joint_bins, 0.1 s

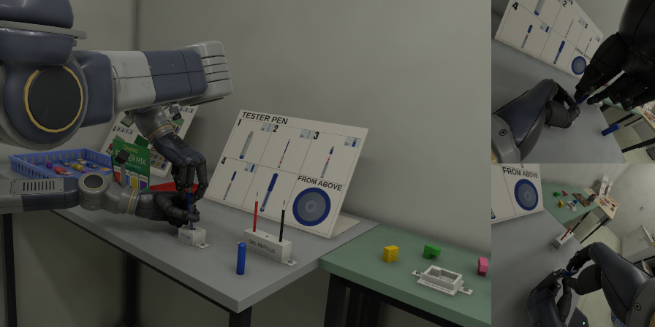R joints -14 94 -108 58 77 -110 143, 518 4 970, 6 -6 -100, 27 -96 8, 11, tips 16 33 124, 24 57 125, 5 62 126, -10 43 55, -22 42 51. L joints 61 23 -86 90 79 -24 23, 522 -11 917, 10 -96 -26, -99 -11 0, 0, tips 19 -44 121, 18 -49 123, 7 -45 62, -10 -43 55, -22 -42 51. Torso joints 590. Base. Camera -91 -660 1248, 75 63 -22, 65 -75 8

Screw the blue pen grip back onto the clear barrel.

128 128 128 127 128 128 128 29 128 128 128 128 128 128 128 128 128 128 128 128 128 128 128 128 128 128 128 128 128 128 0 128 128 128 128 128 128 128 128 128 128 128 128 128 128 128 128 128 128 128
